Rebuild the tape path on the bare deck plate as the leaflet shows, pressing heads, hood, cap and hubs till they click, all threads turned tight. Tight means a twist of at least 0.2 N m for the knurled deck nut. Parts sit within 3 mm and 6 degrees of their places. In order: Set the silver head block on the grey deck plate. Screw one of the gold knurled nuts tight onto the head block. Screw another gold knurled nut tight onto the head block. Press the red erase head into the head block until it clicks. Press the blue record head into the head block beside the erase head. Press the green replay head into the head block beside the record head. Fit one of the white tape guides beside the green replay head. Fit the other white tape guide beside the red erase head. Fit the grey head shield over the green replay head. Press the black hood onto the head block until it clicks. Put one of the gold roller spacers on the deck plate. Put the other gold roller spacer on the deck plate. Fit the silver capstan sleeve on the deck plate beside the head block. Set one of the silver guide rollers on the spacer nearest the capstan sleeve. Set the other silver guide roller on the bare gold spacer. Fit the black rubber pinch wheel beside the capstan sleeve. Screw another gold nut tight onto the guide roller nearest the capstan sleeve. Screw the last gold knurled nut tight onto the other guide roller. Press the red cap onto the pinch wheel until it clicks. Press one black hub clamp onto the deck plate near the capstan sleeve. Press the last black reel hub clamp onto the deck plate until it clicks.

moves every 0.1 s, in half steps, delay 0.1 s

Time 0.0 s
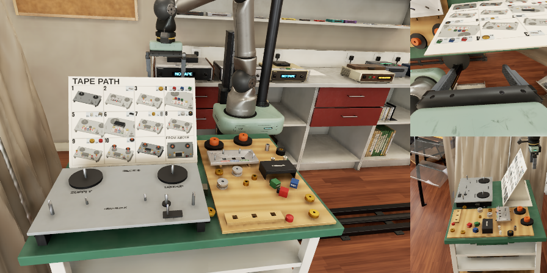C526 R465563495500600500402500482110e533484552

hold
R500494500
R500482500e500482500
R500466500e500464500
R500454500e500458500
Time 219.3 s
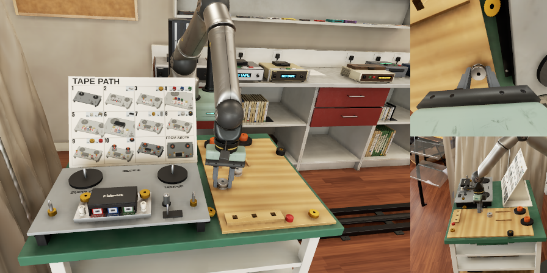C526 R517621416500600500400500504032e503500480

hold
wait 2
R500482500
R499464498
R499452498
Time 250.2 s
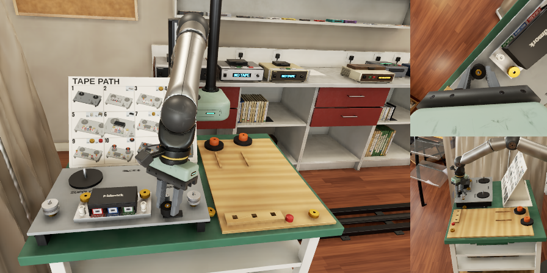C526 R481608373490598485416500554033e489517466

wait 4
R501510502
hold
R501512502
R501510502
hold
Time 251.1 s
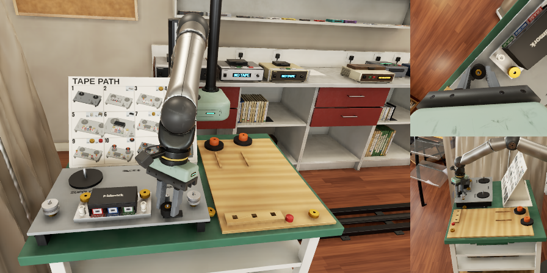C526 R481609373491598485416500554033e489517465

R501508502504500499500
hold
R501510502
hold
R503510503
R502510501
R500510500
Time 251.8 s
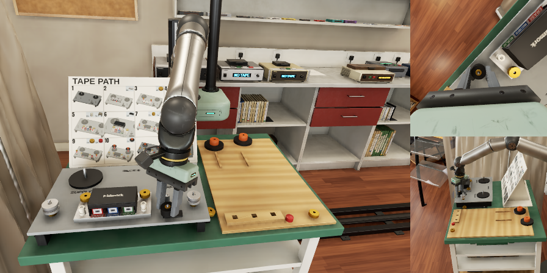C526 R481609373491599486416500554033e489518465

hold
R499510502
hold
hold
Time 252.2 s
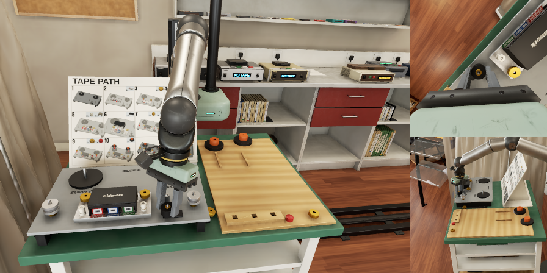C526 R481609373491599486416500554033e489518465

R499510504
R502510506
hold
R502510506504500499500
R501510504
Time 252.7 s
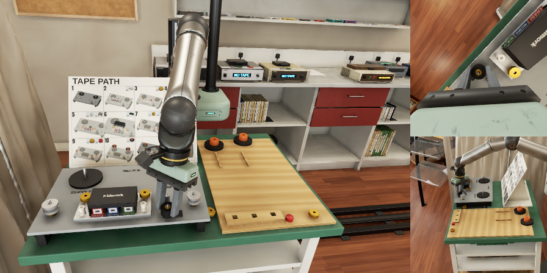C526 R481609373491598485416500554033e489518465

R501510502
hold
hold
hold
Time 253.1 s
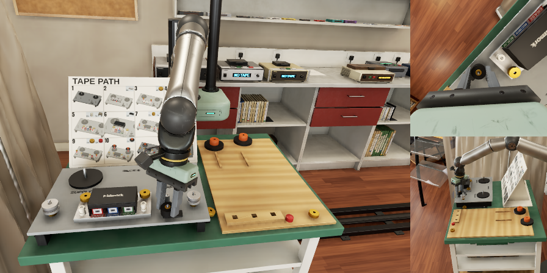C526 R481609373491599486416500554033e489518465

R502510501
R504510501
hold
R504510499
R505510496
R503510497
R503510495
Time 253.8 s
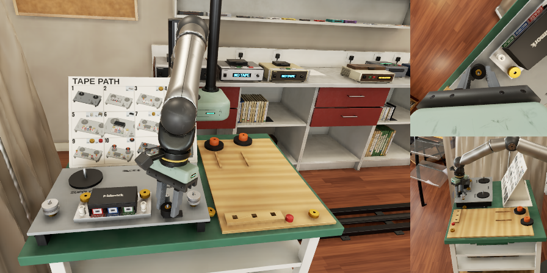C526 R481609373490599487416499554033e489519465

R501510496
hold
R498510494
R497508497
hold
R495508497
R494508500
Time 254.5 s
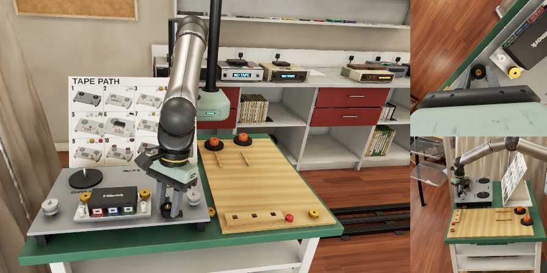C526 R481609373491599487416499554033e489519465

R494510502
hold
R493510504
R493510506
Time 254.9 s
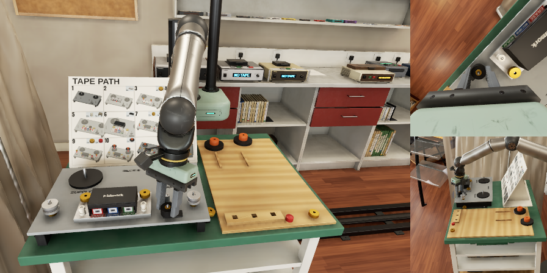C526 R481609373491599486415500553033e488518465

R496510507
R497510503
hold
R497510503502498499500
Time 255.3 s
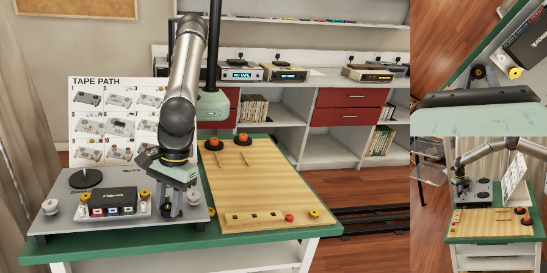C526 R481609373491599486416500553033e489518465

hold
R498510501
hold
R498510501504500499500
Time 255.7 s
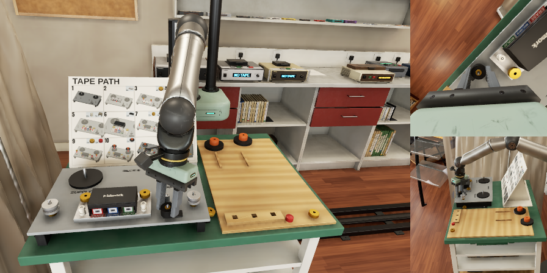C526 R481609373492599486415500553033e488518465

R499510502
R501510504
R504510505
hold
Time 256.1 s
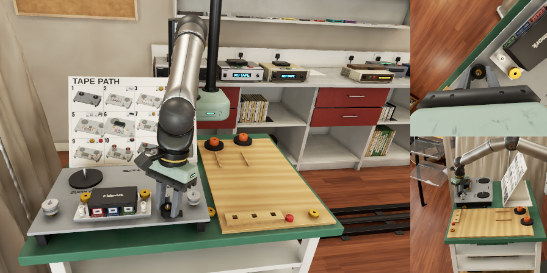C526 R481609373492599486415500553033e488518465

R506510507
R508510506
R510510505
R506510505
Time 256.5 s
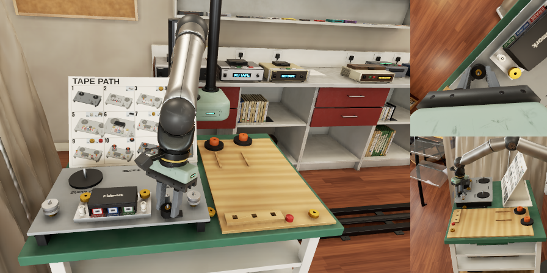C526 R481609373491599486415500553033e489518465

R503510503
R503510503
R502510501
hold
R502512501
